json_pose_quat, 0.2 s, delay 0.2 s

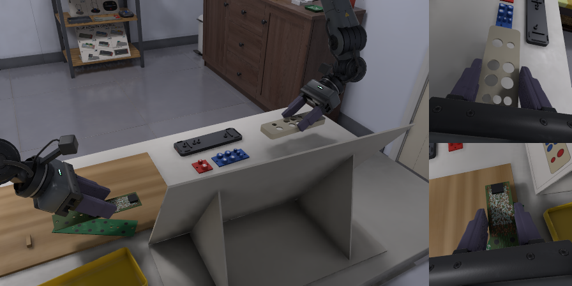R 297 -358 833, 33 66 -67, 90 -44 0, 41. L 426 181 824, -33 -75 -57, -92 40 0, 55. Base. Camera 763 -655 1316, -49 68 -55, 80 60 3
{"right": {"position": [0.297, -0.358, 0.833], "rotation": [0.213, -0.776, -0.484, -0.345], "gripper": 0.041}, "left": {"position": [0.426, 0.181, 0.824], "rotation": [0.387, 0.486, -0.741, 0.254], "gripper": 0.055}, "base": [0.000, 0.000, 0.000]}

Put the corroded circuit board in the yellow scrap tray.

{"right": {"position": [0.334, -0.442, 0.833], "rotation": [0.212, -0.778, -0.480, -0.346], "gripper": 0.038}, "left": {"rotation": [0.386, 0.487, -0.741, 0.254], "gripper": 0.045}}
